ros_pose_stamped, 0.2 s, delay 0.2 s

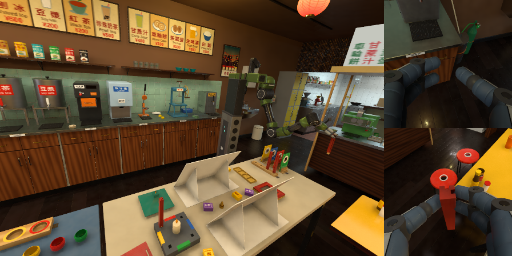R 377 -721 359, 70 -48 -52, -54 -84 5, 12, tips 0 -15 145, 12 15 146, -12 14 147. L 267 684 409, 9 82 -56, 99 -10 0, 20, tips 0 19 145, 12 -18 147, -12 -18 146. Base. Camera -1006 -1563 722, 26 91 -31, 97 -25 7
right_pose: {position: {x: 0.3774, y: -0.7205, z: 0.3586}, orientation: {x: 0.840, y: -0.236, z: 0.463, w: 0.158}}
right_gripper: {position: 0.0123}
right_thumb: {thumb_x: 0.0000, thumb_y: -0.0148, thumb_z: 0.1448}
right_index: {index_x: 0.0115, index_y: 0.0149, index_z: 0.1456}
right_middle: {middle_x: -0.0115, middle_y: 0.0144, middle_z: 0.1466}
left_pose: {position: {x: 0.2670, y: 0.6844, z: 0.4093}, orientation: {x: -0.656, y: -0.592, z: -0.348, w: 0.313}}
left_gripper: {position: 0.0201}
left_thumb: {thumb_x: 0.0000, thumb_y: 0.0189, thumb_z: 0.1454}
left_index: {index_x: 0.0115, index_y: -0.0183, index_z: 0.1467}
left_middle: {middle_x: -0.0115, middle_y: -0.0182, middle_z: 0.1462}
base: {forward: 0.0000, left: 0.0000, turn_left: 0.000}

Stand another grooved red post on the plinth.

right_pose: {position: {x: 0.3727, y: -0.7215, z: 0.3594}, orientation: {x: 0.839, y: -0.236, z: 0.464, w: 0.157}}
right_gripper: {position: 0.0000}
right_thumb: {thumb_x: 0.0000, thumb_y: 0.0014, thumb_z: 0.1378}
right_index: {index_x: 0.0115, index_y: 0.0028, index_z: 0.1411}
right_middle: {middle_x: -0.0115, middle_y: -0.0011, middle_z: 0.1400}
left_pose: {position: {x: 0.2624, y: 0.6833, z: 0.4111}, orientation: {x: -0.655, y: -0.593, z: -0.349, w: 0.313}}
left_thumb: {thumb_x: 0.0000, thumb_y: 0.0189, thumb_z: 0.1459}
left_index: {index_x: 0.0115, index_y: -0.0185, index_z: 0.1465}
left_middle: {middle_x: -0.0115, middle_y: -0.0181, middle_z: 0.1468}
base: {forward: -0.0672, left: -0.0165, turn_left: -0.082}
